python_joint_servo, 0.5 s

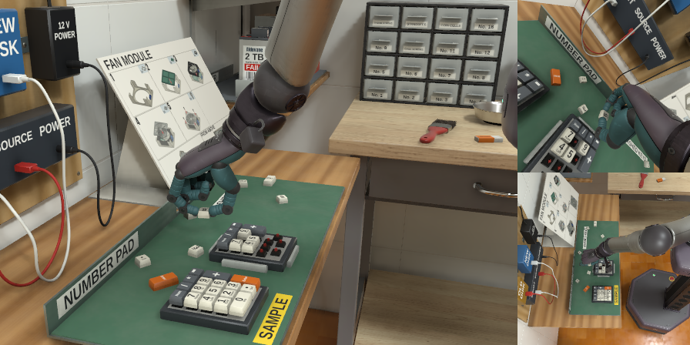R joints -47 66 -35 107 -29 -28 47, 543 144 59, 5 -14 -99, 93 37 0, 5, tips 18 32 107, 18 60 108, 7 44 70, -10 40 63, -22 39 57. Torso joints 861. Base. Camera 106 791 398, 44 -83 -33, -88 -47 1
arm.servo_j([-0.817, 1.150, -0.607, 1.871, -0.509, -0.488, 0.817])
arm.gripper.move(0.005)
arm.move_thumb(0.018, 0.032, 0.107)
arm.move_index(0.018, 0.060, 0.108)
arm.move_middle(0.007, 0.044, 0.070)
arm.move_ring(-0.010, 0.040, 0.063)
arm.move_little(-0.022, 0.039, 0.057)
torso.move(0.861)
base.move(0.000, 0.000, 0.000)

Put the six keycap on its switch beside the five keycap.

arm.servo_j([-1.114, 1.236, -0.734, 1.808, 0.122, 0.205, 1.203])
arm.gripper.move(0.003)
arm.move_thumb(0.017, 0.033, 0.105)
arm.move_index(0.018, 0.058, 0.106)
arm.move_middle(0.006, 0.044, 0.070)
arm.move_ring(-0.010, 0.041, 0.062)
arm.move_little(-0.021, 0.039, 0.057)
